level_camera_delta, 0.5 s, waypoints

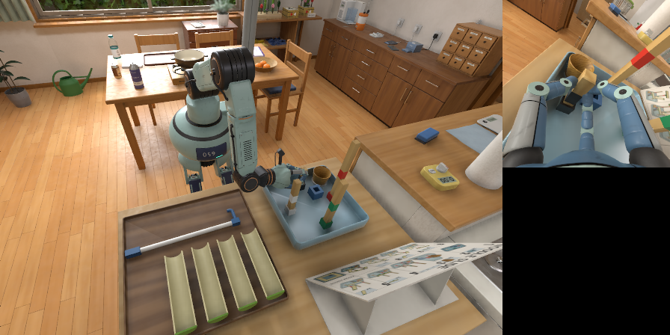R 234 677 667, 88 28 38, 40 -1 -92, 13, tips 0 -23 146, 6 8 143, -8 7 143. Base. Camera 773, 3 70 72, 100 -5 0

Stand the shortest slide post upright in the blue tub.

R500501500500500500528t500490500i517507503m485506503 B500500500
